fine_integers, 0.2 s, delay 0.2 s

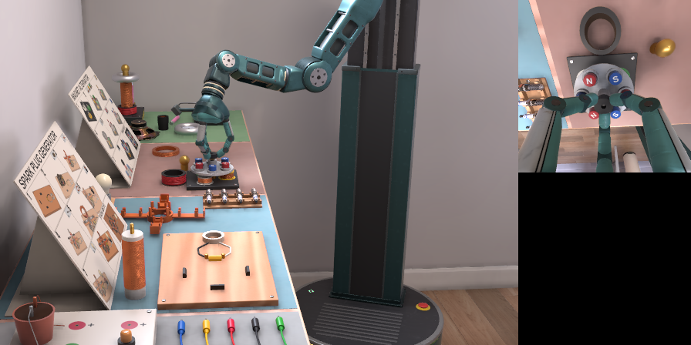R 411 -381 882, 0 0 -100, -98 21 0, 22, tips 0 -20 150, 15 9 150, -18 10 150. Base. Camera 2236 277 1470, -91 -26 -31, -28 96 1
41145,-38106,88212,19784,-24376,-64,2204,0,-1997,14989,1498,865,14950,-1793,1035,14988,0,0,0

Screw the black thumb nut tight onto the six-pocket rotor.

41200,-38135,88214,16265,-26874,-10,2357,0,-2210,15004,1637,888,14988,-1930,1057,15022,4,-1,-2
